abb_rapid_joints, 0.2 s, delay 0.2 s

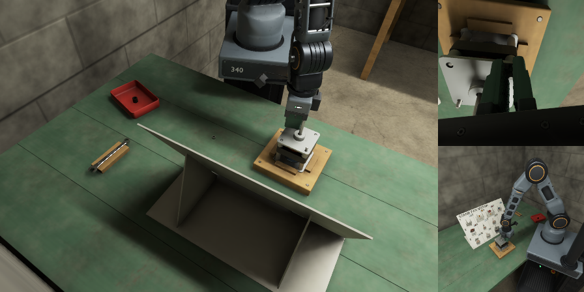R joints -22 25 134 0 21 -62, 358 118 912, 0 0 -100, -99 11 0, 9. Torso joints 569. Base. Camera 967 16 1465, -66 -10 -74, -16 99 1
MoveAbsJ [-21.7,25.0,133.9,-0.5,21.0,-61.6], vmax, fine, tool0;
g_MoveTo 8.9;
Set_torso [568.6];
Set_base [0.0,0.0,0.0];

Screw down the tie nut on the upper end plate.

MoveAbsJ [-21.8,25.0,133.9,-0.5,20.9,-10.7], vmax, fine, tool0;
g_MoveTo 0.0;
